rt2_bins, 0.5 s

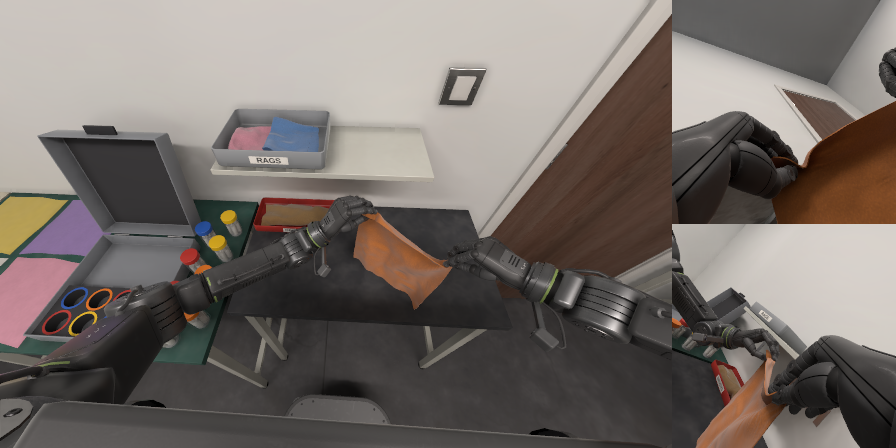R 381 -203 293, 39 49 -78, 50 60 62, 0, tips 11 38 105, 19 42 105, 1 41 107, -10 38 102, -23 40 92. L 512 -55 281, 42 -90 -14, -6 12 -99, 0, tips 14 -37 102, 19 -46 105, 4 -44 104, -11 -41 102, -23 -42 91. Base. Camera 129 3 709, 63 4 -78, 6 -100 0

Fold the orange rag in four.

0 109 130 123 145 116 144 255 128 128 128 128 128 128 128 128 128 128 128 128 128 128 128 127 113 127 131 128 117 255 128 128 128 128 128 128 128 128 128 128 128 128 128 128 128 128 128 128
